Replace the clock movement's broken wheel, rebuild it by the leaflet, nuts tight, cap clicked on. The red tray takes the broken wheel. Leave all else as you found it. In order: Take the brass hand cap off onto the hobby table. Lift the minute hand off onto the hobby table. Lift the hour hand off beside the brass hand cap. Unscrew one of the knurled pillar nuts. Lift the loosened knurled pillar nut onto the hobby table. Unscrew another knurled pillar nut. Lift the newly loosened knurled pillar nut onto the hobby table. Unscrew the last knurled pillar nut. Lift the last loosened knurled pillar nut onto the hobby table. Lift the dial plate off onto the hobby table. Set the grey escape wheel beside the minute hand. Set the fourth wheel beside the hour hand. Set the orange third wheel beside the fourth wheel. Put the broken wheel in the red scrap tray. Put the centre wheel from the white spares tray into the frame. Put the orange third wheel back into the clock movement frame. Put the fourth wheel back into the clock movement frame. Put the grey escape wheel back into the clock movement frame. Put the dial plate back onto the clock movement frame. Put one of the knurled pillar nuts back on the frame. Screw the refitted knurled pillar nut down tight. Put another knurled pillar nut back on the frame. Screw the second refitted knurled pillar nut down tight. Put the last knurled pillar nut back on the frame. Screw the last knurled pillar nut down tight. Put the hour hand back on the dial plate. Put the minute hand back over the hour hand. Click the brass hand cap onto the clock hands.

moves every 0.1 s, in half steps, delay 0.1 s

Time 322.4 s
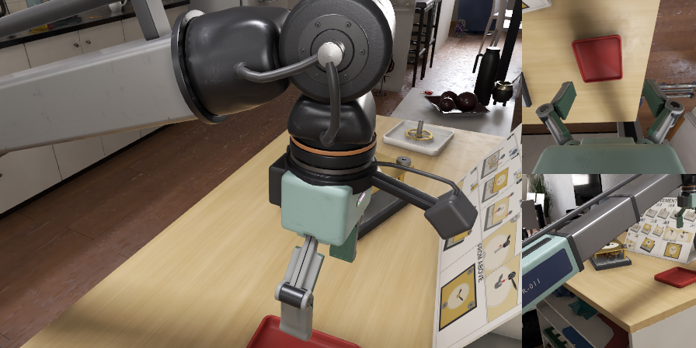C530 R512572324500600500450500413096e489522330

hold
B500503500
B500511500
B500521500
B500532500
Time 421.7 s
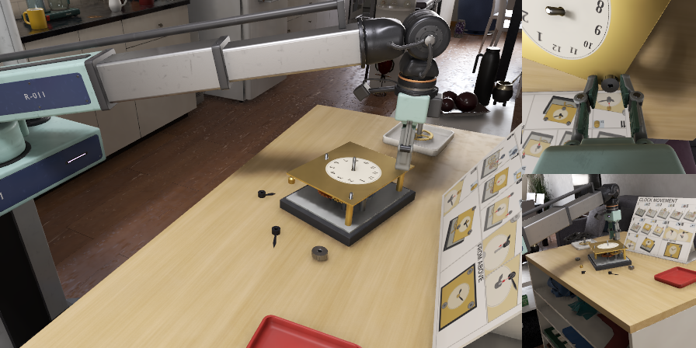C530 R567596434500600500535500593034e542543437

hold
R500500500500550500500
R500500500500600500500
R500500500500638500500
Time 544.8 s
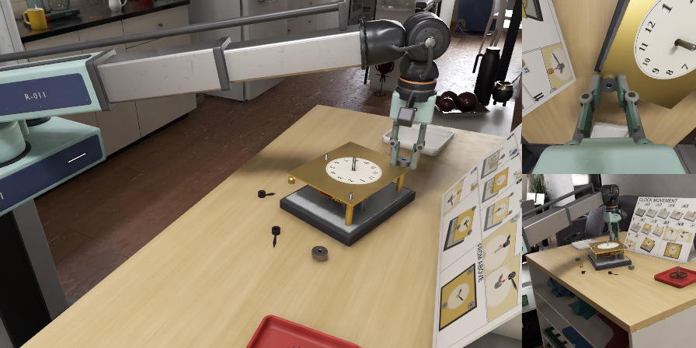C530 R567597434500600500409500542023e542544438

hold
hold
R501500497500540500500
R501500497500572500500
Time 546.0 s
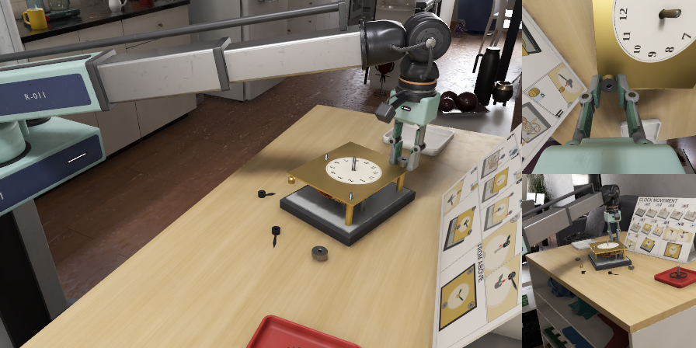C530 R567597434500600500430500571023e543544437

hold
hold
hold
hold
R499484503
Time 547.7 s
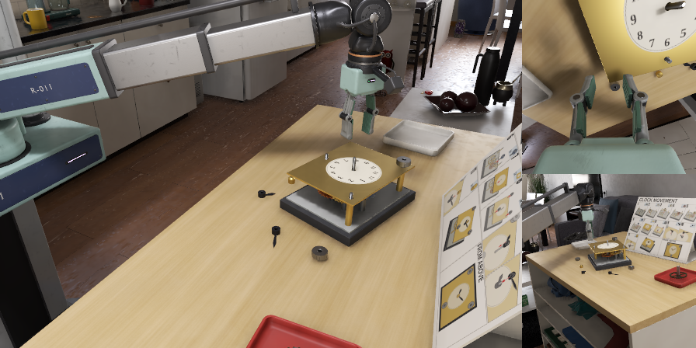C530 R547592460500600500416500446042e524540459

R441528575501360502500
R454546561501360502500
R466560546501364502500
R478566528500382500500
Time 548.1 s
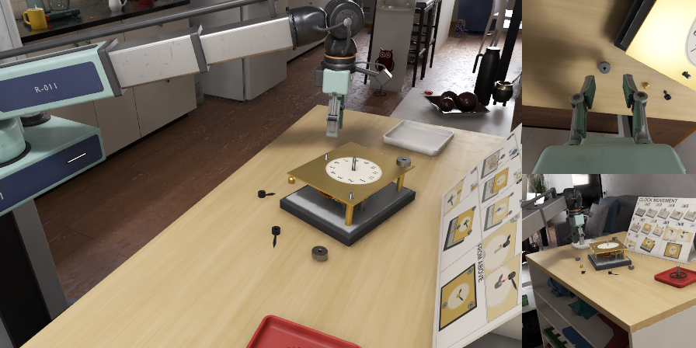C530 R539597472500600500477500403042e515544470

R490560515500406500500
R496542505500440500500
hold
hold
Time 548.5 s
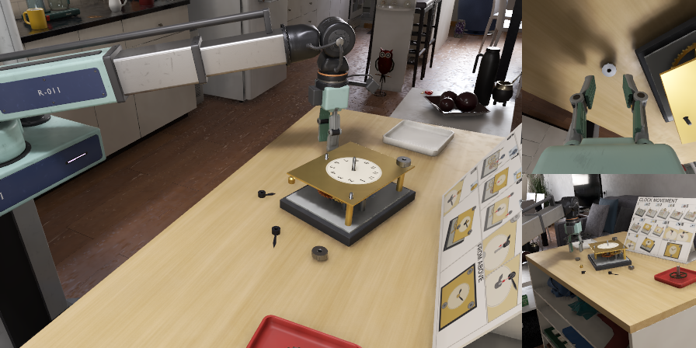C530 R537606474500600500526500404042e512552473

hold
hold
hold
R500514500
R500528500
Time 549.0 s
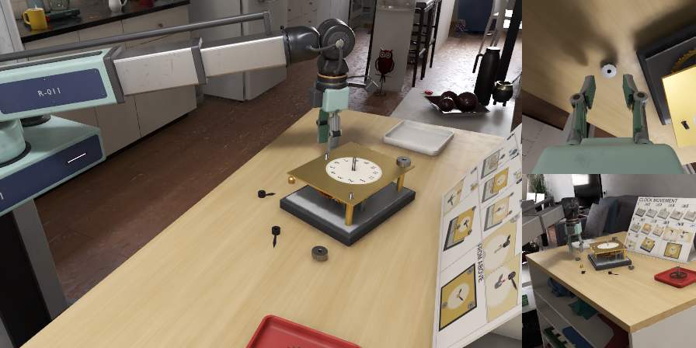C530 R537606474500600500529500404042e512553473

R502546499
R502554499
R502548499
R500536500
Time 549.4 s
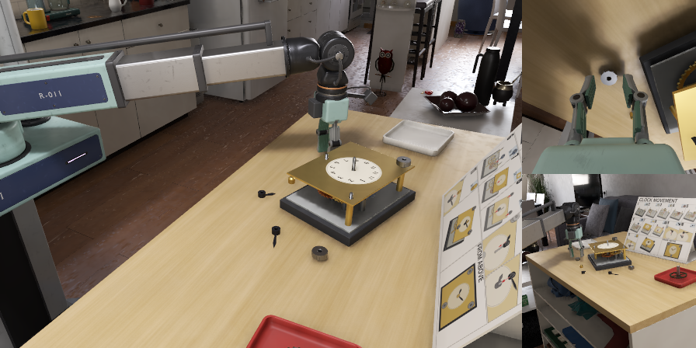C530 R537613474500600500529500404042e512558473

hold
hold
hold
R500500500500500500460
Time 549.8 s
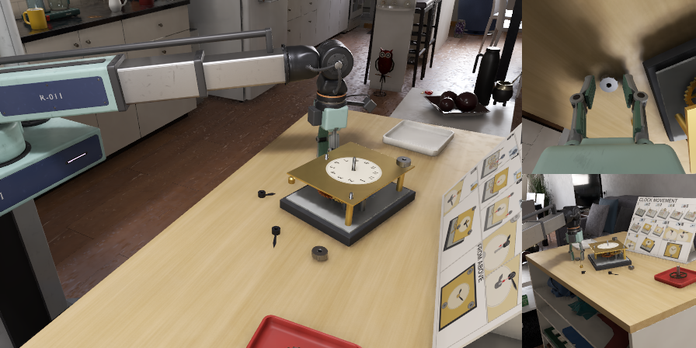C530 R537617474500600500529500404042e512562473

R500500500500500500460
R500500500500500500460
R500500500500500500470
hold
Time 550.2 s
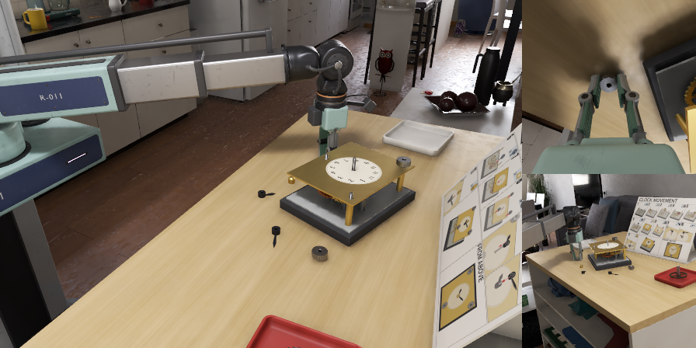C530 R537617474500600500529500404024e512562473

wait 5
R500486500
R500468500500496500500
R502444499500478500500
R501426497500452500500
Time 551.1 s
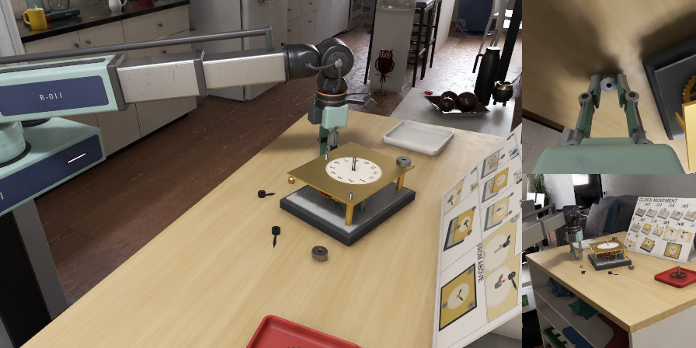C530 R537615474500600500529500404024e512560473

R499418494500422500500
R496416488500398500500
R496426480500382500500
R496434471500374500500
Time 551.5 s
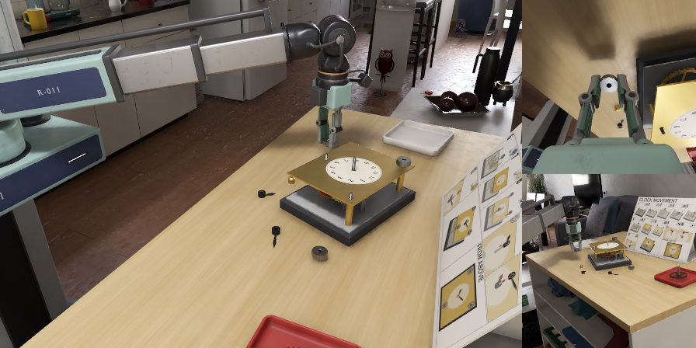C530 R537605474500600500555500416024e512550472

R493448458500372500500
R489458447500370500500
R487470434500370500500
R487478425500370500500
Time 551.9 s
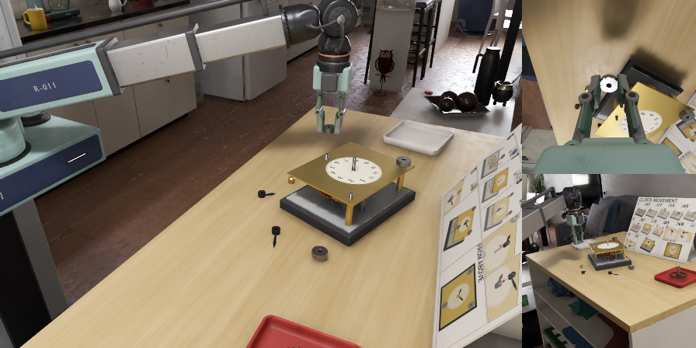C530 R536594467500600500598500479024e511542467

R487484421500370500500
R485488417498370501500
R485492417498372501500
R484496420500378500500
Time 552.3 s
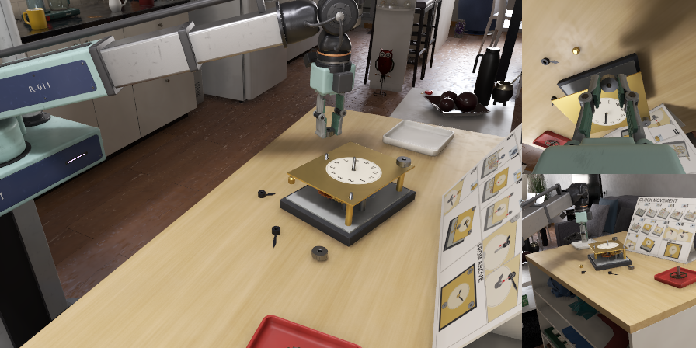C530 R534591457500600501592500540024e509539456

R488504436500394500500
R491508455500416500500
R496508475499446498500
hold
